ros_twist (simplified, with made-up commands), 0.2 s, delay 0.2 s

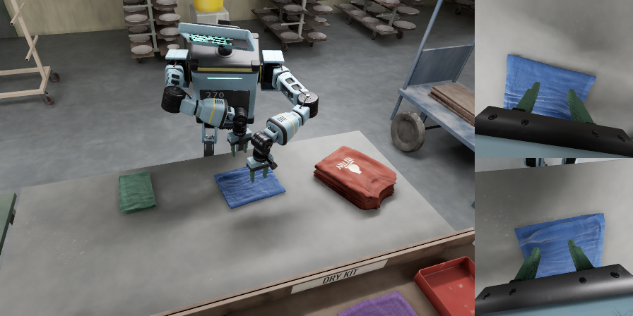R 375 76 949, 0 1 -100, -42 91 1, 55. L 553 163 948, 0 0 -100, 41 -91 0, 54. Base. Camera 1621 26 2004, -75 3 -66, 1 100 3

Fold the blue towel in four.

right_twist: {linear: {x: -0.003, y: 0.000, z: 0.000}, angular: {x: 0.00, y: 0.00, z: 0.00}}
right_gripper: {position: 0.054}
left_twist: {linear: {x: -0.001, y: 0.001, z: -0.002}, angular: {x: 0.00, y: 0.00, z: 0.00}}
left_gripper: {position: 0.054}
cmd_vel: {linear: {x: 0.000, y: 0.000}, angular: {z: 0.00}}
